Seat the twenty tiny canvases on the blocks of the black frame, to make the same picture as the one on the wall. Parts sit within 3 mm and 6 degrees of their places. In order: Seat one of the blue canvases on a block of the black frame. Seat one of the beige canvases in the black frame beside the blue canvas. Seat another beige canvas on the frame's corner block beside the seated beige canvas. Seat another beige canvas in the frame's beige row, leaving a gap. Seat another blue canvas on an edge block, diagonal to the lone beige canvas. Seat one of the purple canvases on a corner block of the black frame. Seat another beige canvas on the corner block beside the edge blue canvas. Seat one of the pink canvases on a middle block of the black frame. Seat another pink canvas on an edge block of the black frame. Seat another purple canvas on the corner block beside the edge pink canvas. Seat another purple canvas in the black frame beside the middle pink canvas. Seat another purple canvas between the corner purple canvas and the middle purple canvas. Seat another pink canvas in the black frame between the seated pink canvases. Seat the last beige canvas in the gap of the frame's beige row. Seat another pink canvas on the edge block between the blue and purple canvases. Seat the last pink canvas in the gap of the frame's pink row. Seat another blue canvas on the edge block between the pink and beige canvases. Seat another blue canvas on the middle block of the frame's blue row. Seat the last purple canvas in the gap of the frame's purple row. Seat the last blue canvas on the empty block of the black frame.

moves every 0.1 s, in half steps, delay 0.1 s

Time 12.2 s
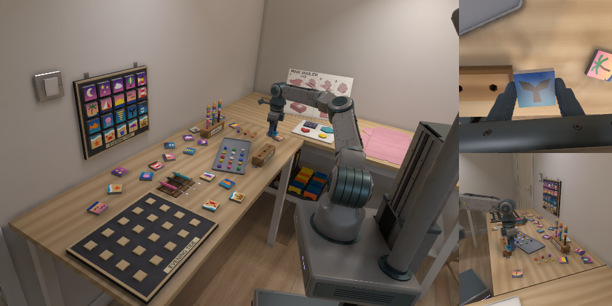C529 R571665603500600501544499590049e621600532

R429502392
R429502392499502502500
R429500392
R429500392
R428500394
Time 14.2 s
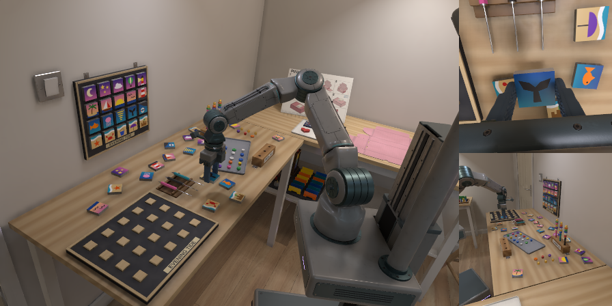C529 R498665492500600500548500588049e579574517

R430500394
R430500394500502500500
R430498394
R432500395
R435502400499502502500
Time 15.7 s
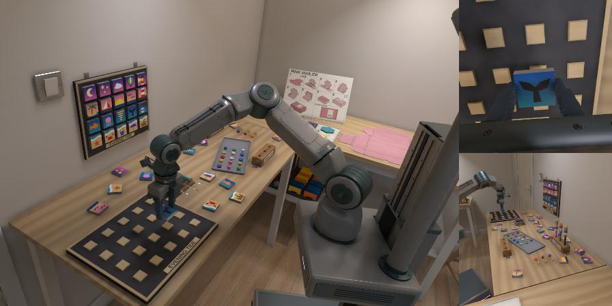C529 R466668443500600500550500587049e536582490

R506542505
R505550504
R503546503
R502534501
R502524501
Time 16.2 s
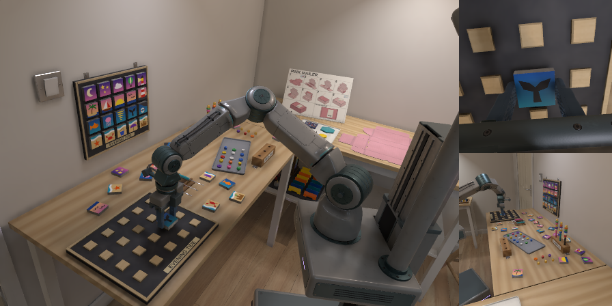C529 R467678444500600500550500587049e534586492

R500518500
R500516500
hold
hold
hold
R500500500500500500510
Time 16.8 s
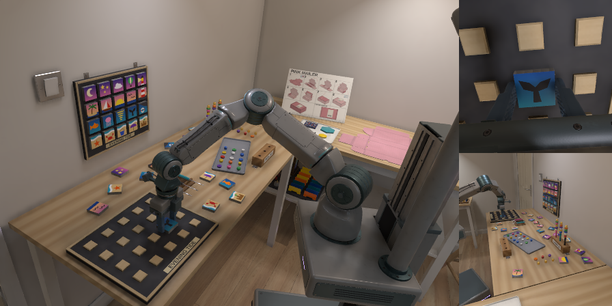C529 R467682444500600500550500587049e533589492

R500500500500500500506
hold
hold
hold
hold
R500478500
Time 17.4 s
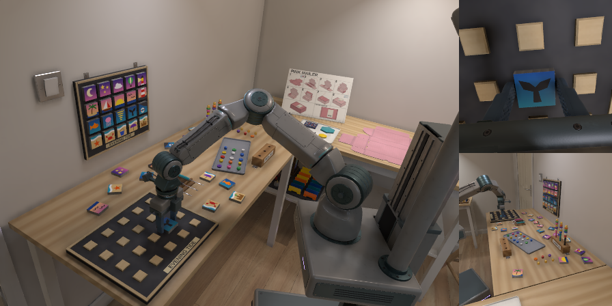C529 R467682444500600500550500587055e533589492

R502452501500502500500
R507426519500512500500
R516420543500524500515
R529440577500542500500e558458536
R538472603500556500500e568466547
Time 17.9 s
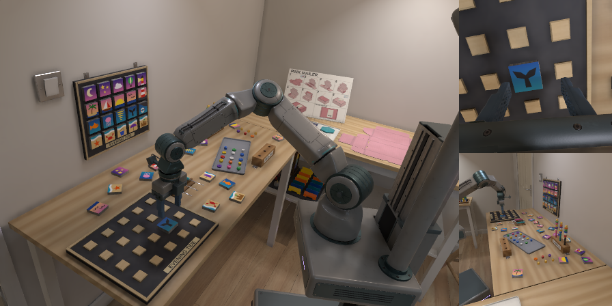C529 R469667450500600500560500580070e539581493

R544494619498566499500
R544498621500568500500
R544498621500566500500
R544500621500566500500
R544500621500566500500
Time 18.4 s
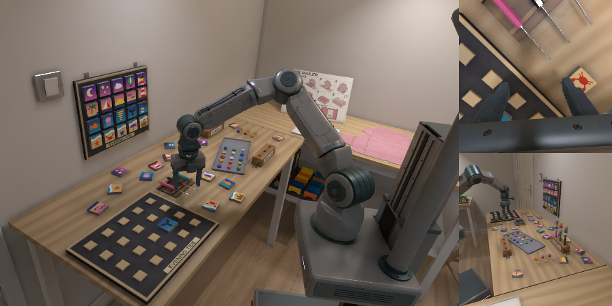C529 R480665480500600500594500533070e557573504

R545500620500568500500
R545500620500568500500
R544504619500566500500
R539514612500560500500
R535528598500554500500
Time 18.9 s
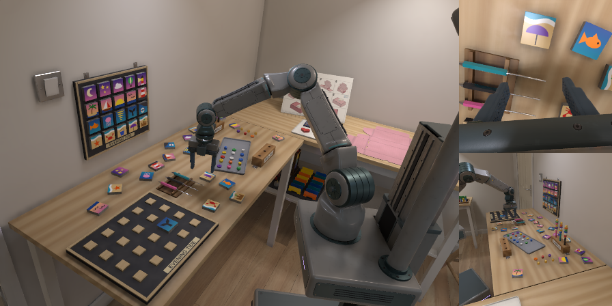C529 R492666511500600500596500474070e571570510

R524548568500536500500
R513560534500520500500
R504550511
R500530500
R500512497
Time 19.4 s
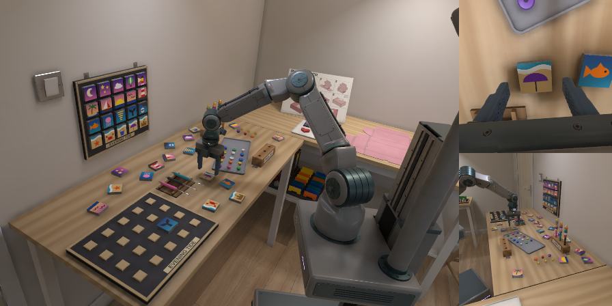C529 R496677524500600499587500452070e573575515

hold
hold
hold
R500518503
R502534504e495524515
R502536504e500528518
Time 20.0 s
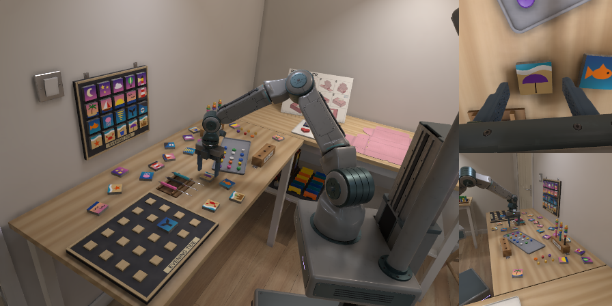C529 R496679524500600500588500452070e572576516

R502522501e503524515
R500510500e501512508
Re500504503
hold
hold
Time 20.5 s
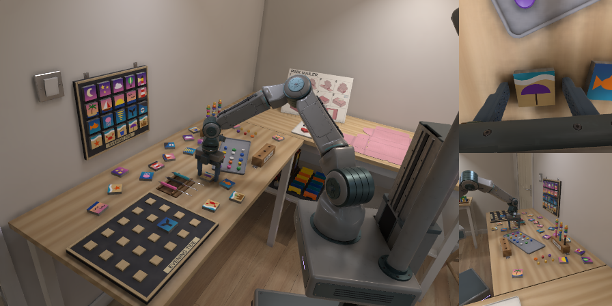C529 R497685524500600499588500452070e572581519

R500500500500502500473
hold
hold
hold
R500488500
R501466498
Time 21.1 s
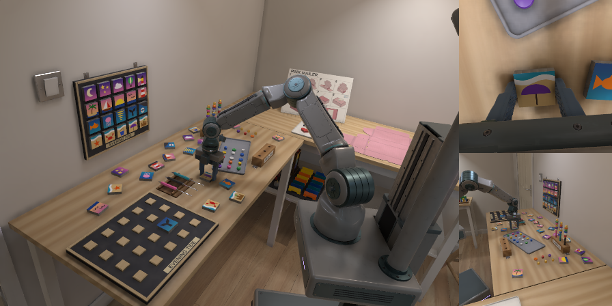C529 R497685524500600499587500451049e572581519

R499438492500496500500
R497414482500490500500
R492416454501476498500
R486442415501458498500
R479472382500444500500
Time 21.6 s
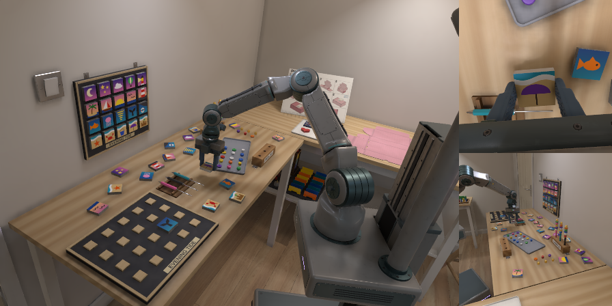C529 R496669520500600500591500459049e575573514

R477490373500436500500
R478496371500436500500
R478500371498436499500
R478500371498436499500
R478500371500436500500
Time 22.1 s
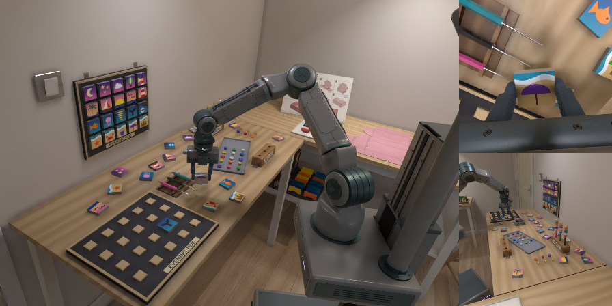C529 R490665488500600500599500512049e568569508

R480500370500436500500e443516475
R478500371500436500500
R479502374498438499500
R479502380500440500500
R485506398500450500500
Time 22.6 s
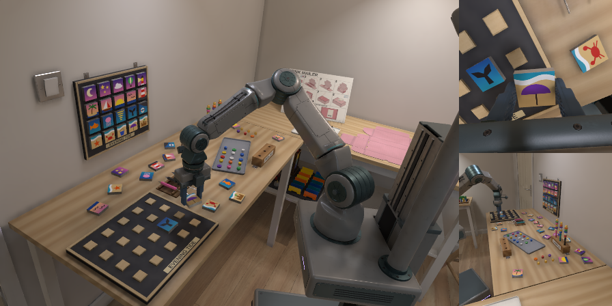C529 R485665455500600500576500565049e552573500

R488512422499460502500
R490514447499474502500
R493510468500484500500
R497506485500492500500
R500502494
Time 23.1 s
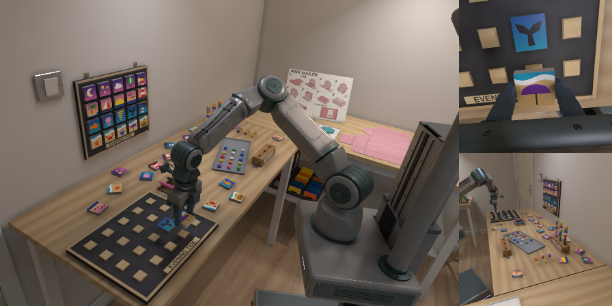C529 R482668436500600500551500586049e541578493

hold
hold
R500522503
R499542507
R498550506
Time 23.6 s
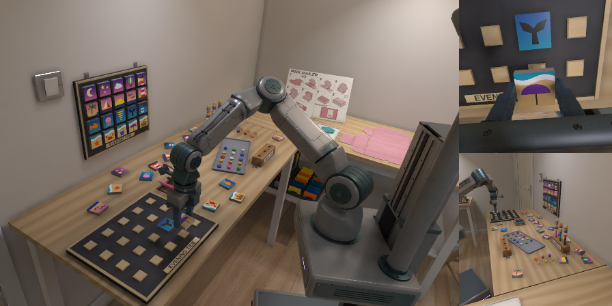C529 R481669435500600500550500586049e540579493

R500544503
R502534501
R500524500
R500518500
R500514500
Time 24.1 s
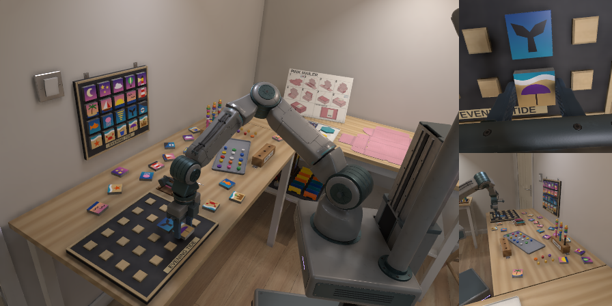C529 R481680436500600500550500586049e537584493

R500508500
hold
hold
R500500500500500500510
R500500500500500500506
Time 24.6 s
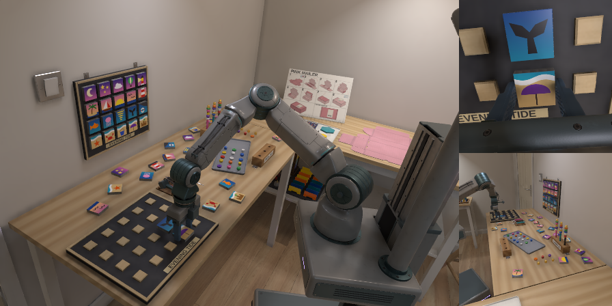C529 R481682436500600500550500586049e536584493

hold
hold
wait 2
R500478500e506496505
R502454501
R511428515500498500500
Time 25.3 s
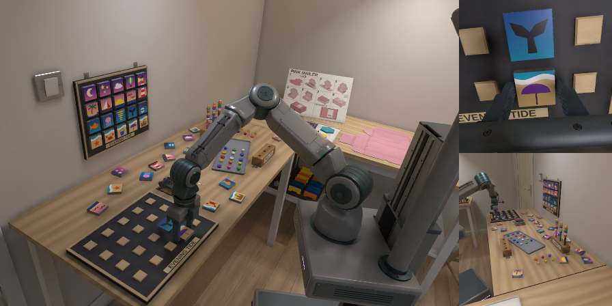C529 R481680436500600500550500586055e537584494

R527420533500498500515
R551440564500496500500
R571472587
R580492600500494497500
R583498603501494498500e604484563
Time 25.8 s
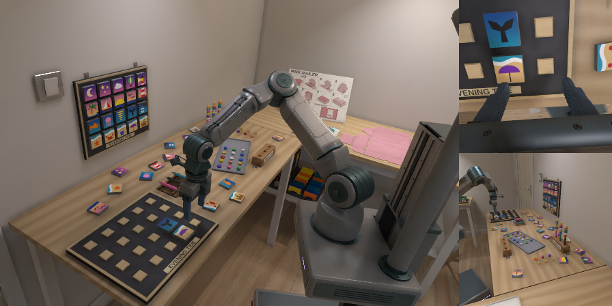C529 R491665448499600500549500587070e553574502

R583500603500494500500
R583500603500496500500
R582500601501494498500
R580504600501494498500e612502535
R576516593e602514532
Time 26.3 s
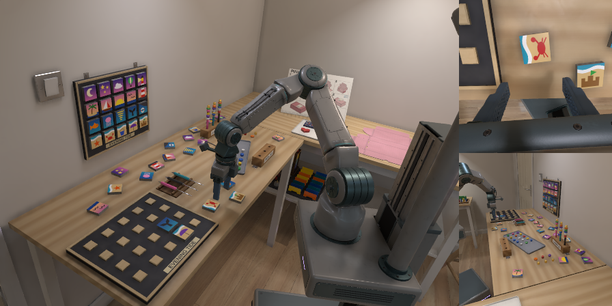C529 R512665474499600500544500590070e582570515

R566532583501496498500e582522527
R544550553
R522560527
R506548508
R500528503500500500500
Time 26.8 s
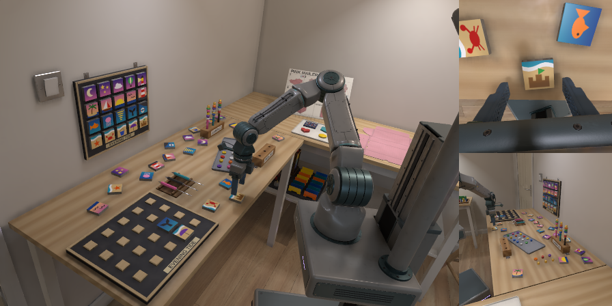C529 R527674491500600500541500591070e599575522

R500512500
hold
hold
hold
R500516500
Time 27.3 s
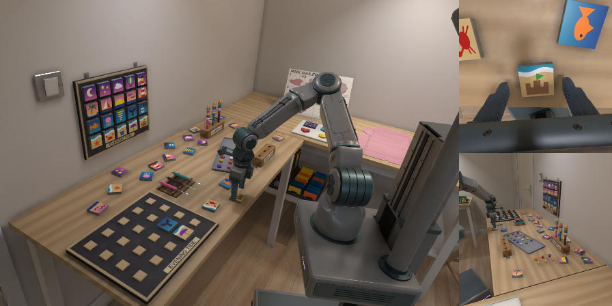C529 R527678492500600500541500591070e598577523

R500532503
R500534503
R500522500
R500510500
R500504500
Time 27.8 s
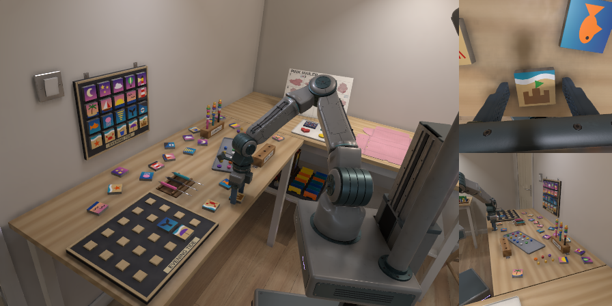C529 R527684492500600500541500591070e595580524

hold
hold
R500498500500500500473
hold
hold
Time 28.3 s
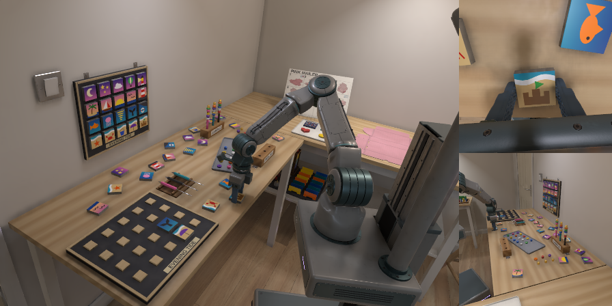C529 R527685492500600500541500591049e595580524

hold
R500498500
R500480500
R498458499
R495430493
R486416483500502500500e514464478
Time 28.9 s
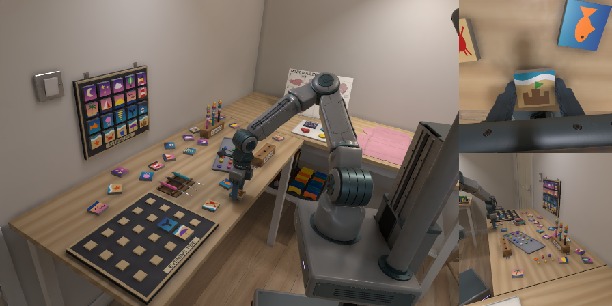C529 R527679492500600500541500591049e597578523

R464426456
R441452431498504499500
R424476414498506499500
R422492410500508500500
R420500409499506502500e392506466
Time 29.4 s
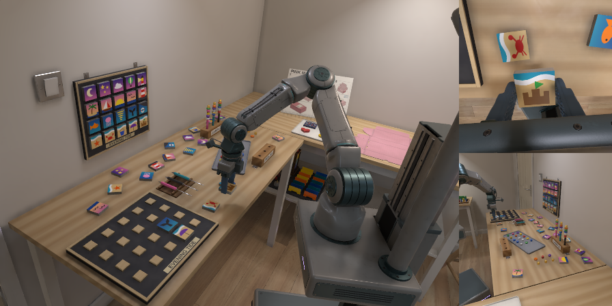C529 R514665477501600500544500590049e587571517

R420502409499506502500e395512463
R425502412499506502500e402514461
R432504419502506501500e412514459
R447510436e429516463
R459514455500502500500
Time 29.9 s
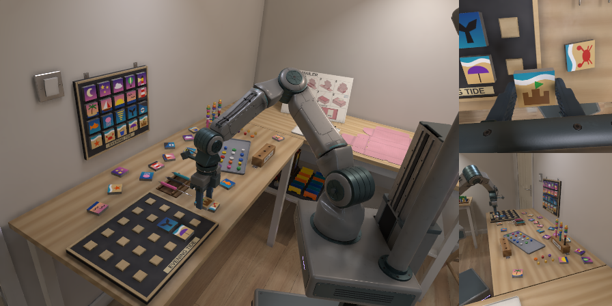C529 R495666455500600501549499587049e560573507

R475510471499502502500
R486506483
R494502492
hold
hold
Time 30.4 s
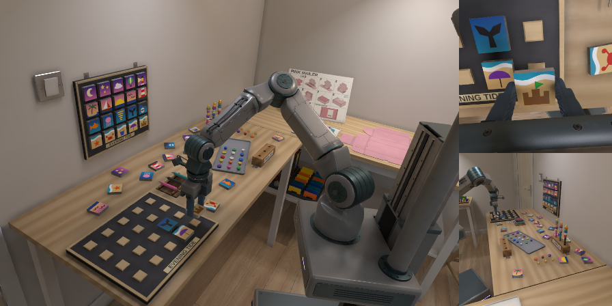C529 R490668449500600500550500587049e552576502

hold
R500522503
R499542507
R498550506
R499544502
R500534500
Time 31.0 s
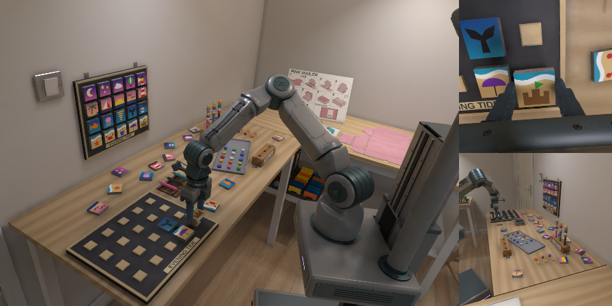C529 R489675450500600500550500587049e549579503

R500526500
R502518501
R501514498
R500510500
hold
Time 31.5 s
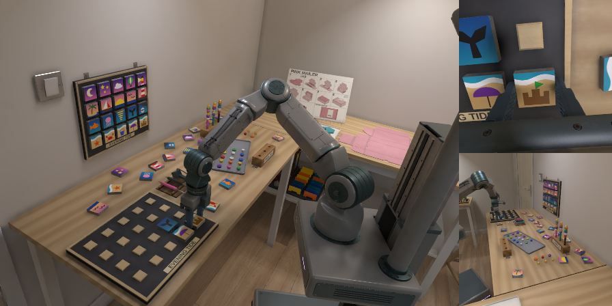C529 R489681450500600500550500587049e547582503

hold
R500500500500500500510
R500500500500500500506
hold
hold
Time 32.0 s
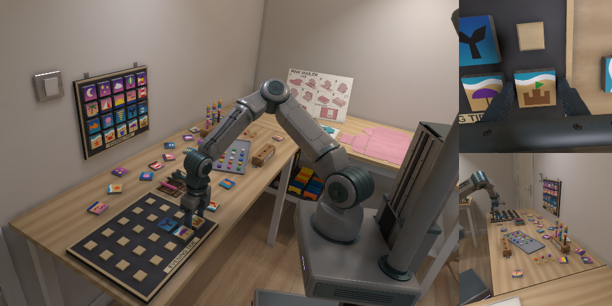C529 R489682450500600500550500587055e547582503

hold
hold
R500478500
R500454503
R508430515500498500500
R518422534500496500515
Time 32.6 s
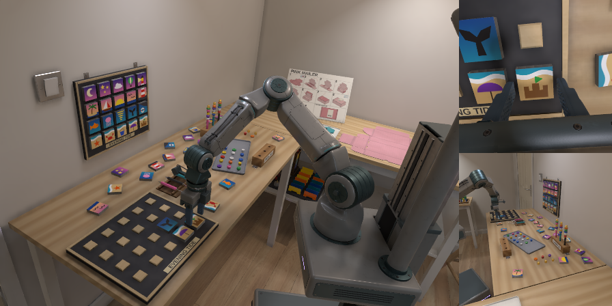C529 R489676451500600500550500587055e549580503

R532440567500492500500e574474537
R546470594498490499500
R549506602498488499500
R545532589501490498500
R530552557501492498500
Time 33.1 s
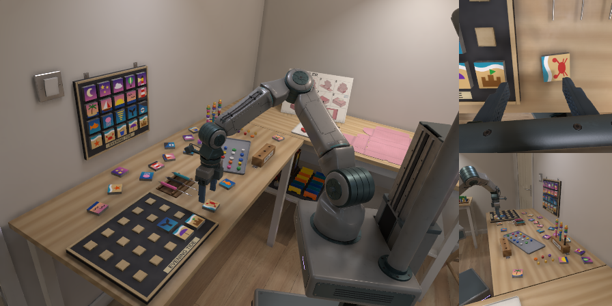C529 R499667470500600499543501590070e567574512

R514558530
R504546511
R502528501
R501512498
hold
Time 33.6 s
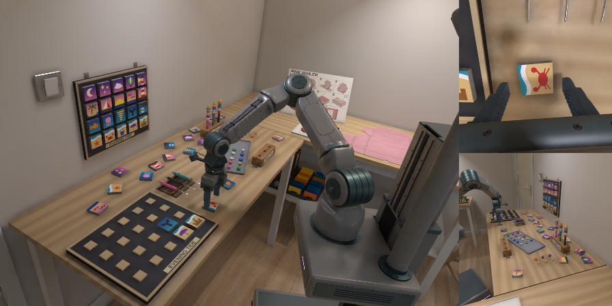C529 R502678476500600500540500592070e570579517

hold
hold
R499518502
R497534503
R497534503
R499520502
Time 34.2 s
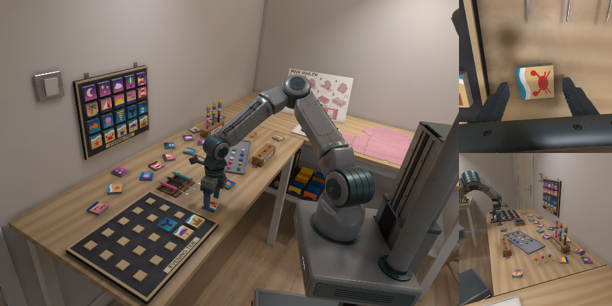C529 R502682476500600500541500591070e568581517

R502510501
hold
hold
hold
R500500500500500500473
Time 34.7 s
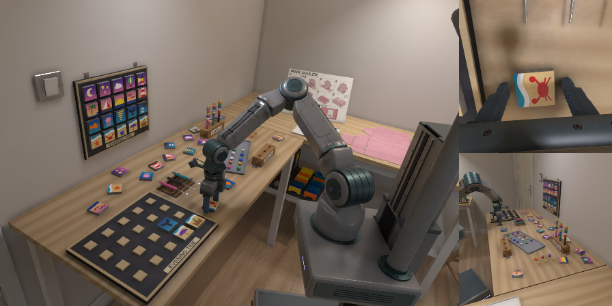C529 R502685477500600500540500591070e567583518

hold
hold
hold
R501488498
R501468498
R498442496500502500500e518476494
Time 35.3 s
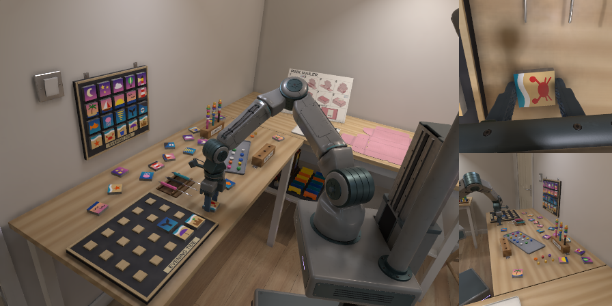C529 R502684477500600500540500591049e568582517

R493420489500506500500e522464487
R485420471500520500500e504458474
R471440444500540500500
R458466422500552500500
R453486413500558500500
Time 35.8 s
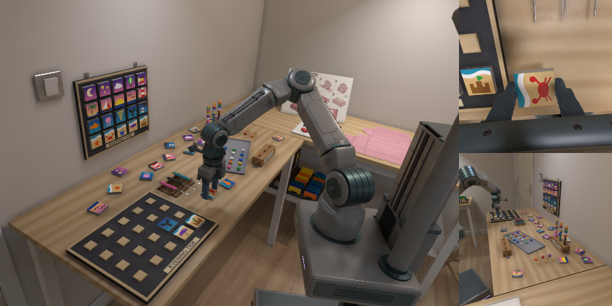C529 R499667471500600500554500584049e569573512

R453496410499560502500
R453500410499562502500
R453500410499562502500
R453500410499562502500
R455500411499562502500
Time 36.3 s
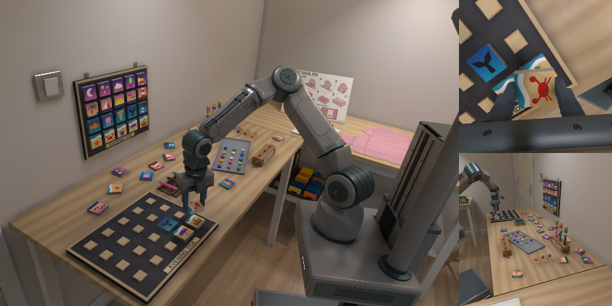C529 R487665448500600500590500544049e551569495

R453498413500562500500
R453498413500560500500
R455500411499560502500
R455502414499560502500
R458504420499556502500
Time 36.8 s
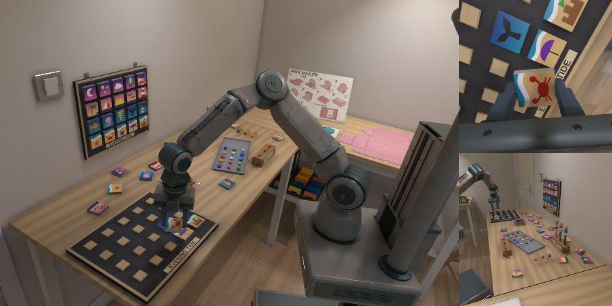C529 R475665425501600500600499491049e536570476

R465508430500548500500
R472512447500538500500e466534466
R481512463499526502500e472540492
R488510480499516502500e480534504
R495504490500508500500e489518504
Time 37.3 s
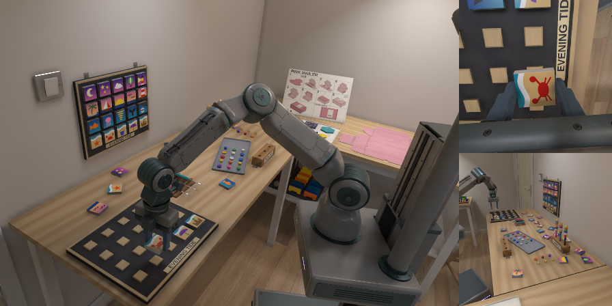C529 R466667408500600500588499453049e527577464

R497500495500504500500e493510502
R498500499
hold
hold
hold
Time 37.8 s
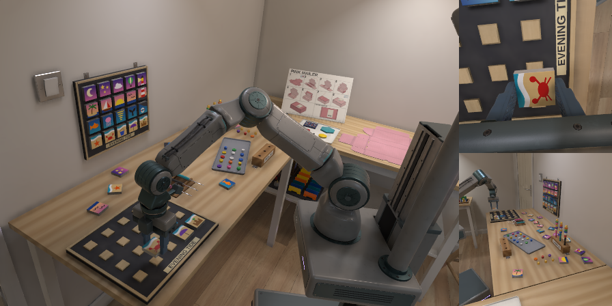C529 R465668407500600500586500450049e525580465

R502522504
R502542507
R502550507
R500544503e488526505
R503534500e489524507
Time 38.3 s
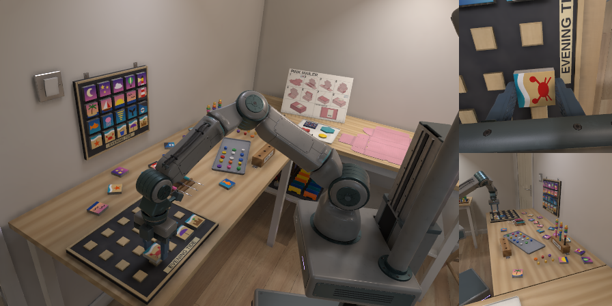C529 R465676408500600500586500450049e524583465

R500526500e492518503
R500518500e493512502
R500514500e496510502
R500508500e497506500
Re500502500
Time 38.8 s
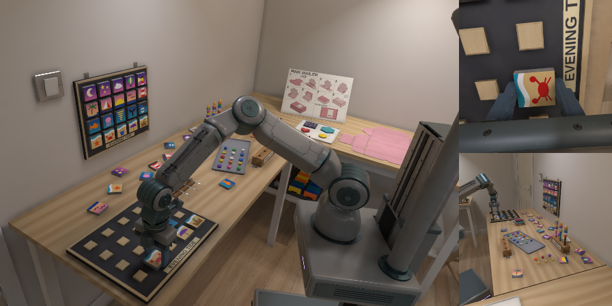C529 R465682408500600500586500450049e521587466

R500500500
hold
R500500500500500500510
R500500500500500500506
hold
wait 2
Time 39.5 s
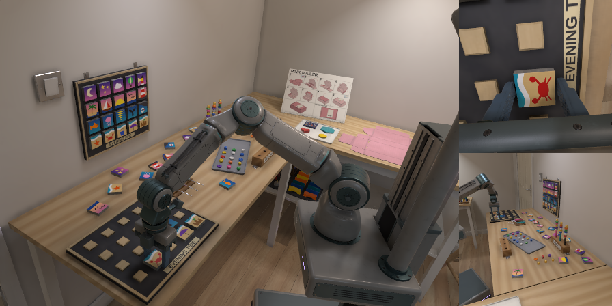C529 R465682408500600500586500450055e521587466

hold
R500478500
R502452501
R511424509
R527410521500500500515
R553412540
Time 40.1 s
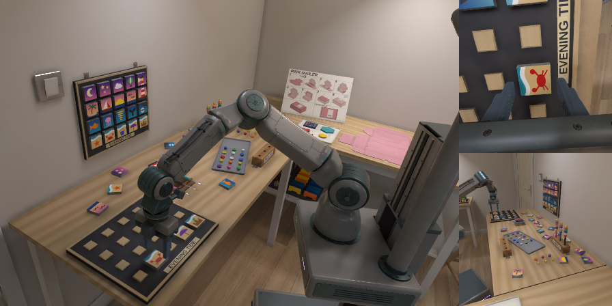C529 R467671409500600500586500450055e524583467

R575424556
R589436568
R594444572e597432559
R594448569
R586452565e608426521
